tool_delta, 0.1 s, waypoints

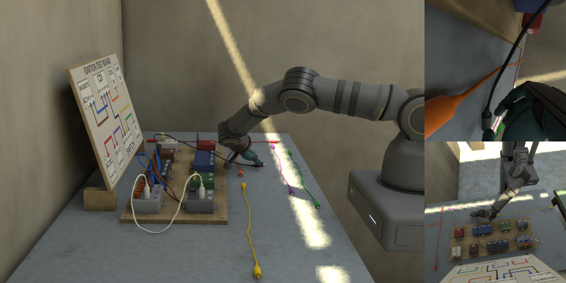R 155 457 1463, 74 64 20, -26 0 97, 13, tips 14 22 90, 14 57 92, 6 37 63. Base. Camera 470, 0 26 97, 100 -1 0

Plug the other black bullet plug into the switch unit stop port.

R505500503500500500501t500500501i500501500m500500500 B500501500
